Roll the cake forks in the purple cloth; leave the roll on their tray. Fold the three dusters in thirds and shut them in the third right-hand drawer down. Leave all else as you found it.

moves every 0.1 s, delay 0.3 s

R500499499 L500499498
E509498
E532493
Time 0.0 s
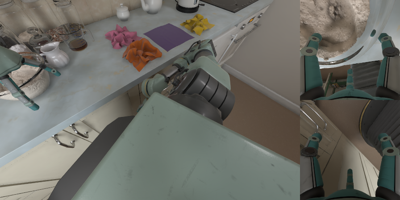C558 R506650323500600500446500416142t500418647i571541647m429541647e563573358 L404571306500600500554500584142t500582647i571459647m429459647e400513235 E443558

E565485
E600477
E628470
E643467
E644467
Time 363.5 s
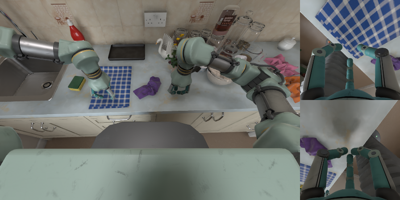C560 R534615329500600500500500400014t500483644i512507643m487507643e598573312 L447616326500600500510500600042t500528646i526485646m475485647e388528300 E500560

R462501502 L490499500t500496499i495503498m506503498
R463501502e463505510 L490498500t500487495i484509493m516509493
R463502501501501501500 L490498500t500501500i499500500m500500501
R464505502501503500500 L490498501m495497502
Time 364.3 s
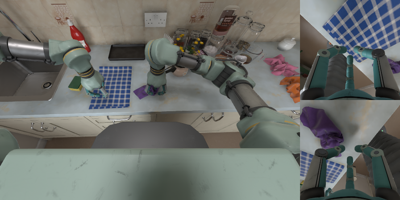C560 R508617331500600500498500400029t500477647i519511646m480511646e573575320 L439617327500600500510500600028t500523646i519489646m481489646e383528295 E500560

R468514504501509501500 L491499500
R473511503501507500500 L492498500
R479508502501505500500 L494498500
R488504501500503500500
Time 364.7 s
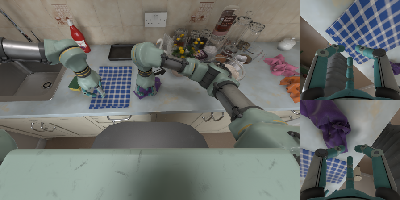C560 R495622333500600500489500401029t500477647i519511646m480511646e561579319 L435617328500600500510500600032t500524647i520488646m479488646e381529293 E500560

hold
R500499499
hold
hold
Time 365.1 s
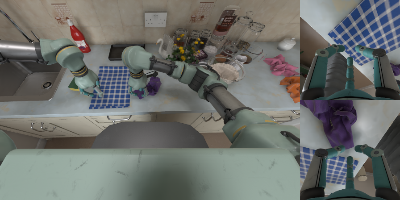C560 R488625334501600500483500401029t500477647i519511646m480511646e555581319 L433616328500600500510500600032t500524647i520488646m479488646e380528292 E500560

R501500500
R502502501
R503504503
R504506504
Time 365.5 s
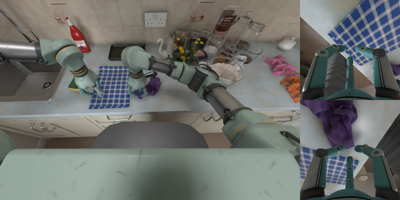C560 R488625334500600500483500402029t500477647i519511646m480511646e555581319 L433616328500600500510500600032t500524647i520488646m479488646e380528292 E500560

R504507506
R504508506
R504508505
R503509503
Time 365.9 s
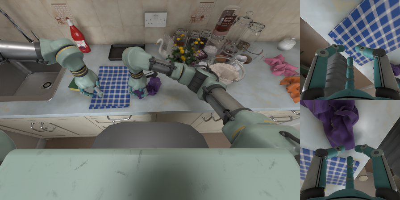C560 R489628336500600500483500402029t500477647i519511646m480511646e556583318 L433616328500600500510500600032t500524647i520488646m479488646e380529292 E500560

R502509502
R501510500
R501508499e496512493
R501506499e497510494
